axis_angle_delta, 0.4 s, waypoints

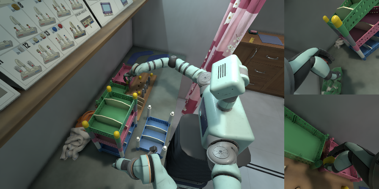R 644 -360 116, 0 0 -100, 88 -47 0, 19, tips 13 23 104, 20 53 105, 6 56 105. L 471 328 302, 0 0 -100, -100 8 0, 38, tips 13 -14 105, 20 -64 105, 5 -65 105. Base. Camera 396 452 935, 9 -64 -76, -98 -18 3

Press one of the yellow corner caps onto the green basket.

right position: 0.3 0.9 -1.0; rotation: 0.10 -0.11 0.99 3.0; gripper: 0.4; thumb: 0.0 1.2 -0.3; index: -0.1 -0.5 -0.2; middle: 0.0 -0.4 -0.1
left position: 0.0 -0.1 0.0; rotation: -0.21 -0.11 0.97 0.5; gripper: 3.8; thumb: 0.0 0.0 0.0; index: 0.0 0.1 0.0; middle: 0.0 0.0 0.0
base: 0.1 0.1 0.0
